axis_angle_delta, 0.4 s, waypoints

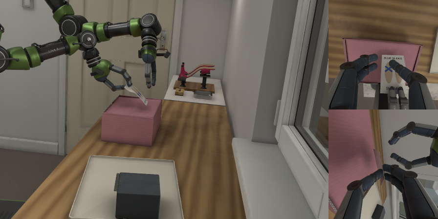R 576 -56 209, 91 -11 -41, 41 -5 91, 0, tips 0 -7 144, 12 6 146, -12 6 146. L 664 -26 217, 10 -1 -99, -14 -99 0, 25, tips 0 22 146, 12 -21 147, -12 -20 146. Base. Camera 657 -1600 555, 5 96 -27, 100 -2 9

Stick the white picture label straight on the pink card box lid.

right position: -1.5 4.4 -4.4; rotation: 0.16 0.98 -0.10 2.8; thumb: 0.0 0.4 -0.1; index: 0.0 -0.4 -0.2; middle: 0.0 -0.5 -0.2
left position: -0.9 0.3 -2.5; rotation: -0.05 0.12 0.99 0.5; thumb: 0.0 0.0 0.0; index: 0.0 0.0 0.0; middle: 0.0 0.0 0.0
base: 0.0 0.0 0.0
